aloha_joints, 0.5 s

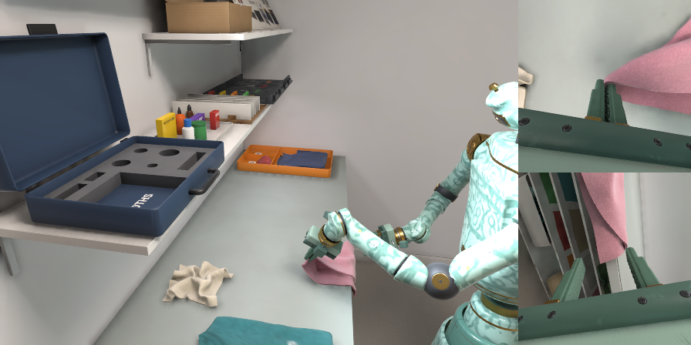R joints 14 38 -60 113 -32 -58 11, 454 -141 800, 93 17 -33, 33 4 94, 59. L joints 55 13 -35 74 65 -90 -38, 653 100 889, 43 -32 -85, -89 1 -46, 3. Torso joints 314. Base. Camera 611 1116 1606, 19 -91 -38, -98 -20 0
[0.961, 0.220, -0.617, 1.287, 1.131, -1.574, -0.663, 0.03, 0.247, 0.670, -1.040, 1.968, -0.550, -1.019, 0.187, 0.53, 0.314, 0.000, 0.000, 0.000]

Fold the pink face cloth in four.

[0.986, 0.175, -0.629, 1.111, 1.078, -1.429, -0.790, 0.04, 0.315, 0.625, -1.052, 1.857, -0.587, -0.961, 0.221, 0.53, 0.315, 0.000, 0.000, 0.000]
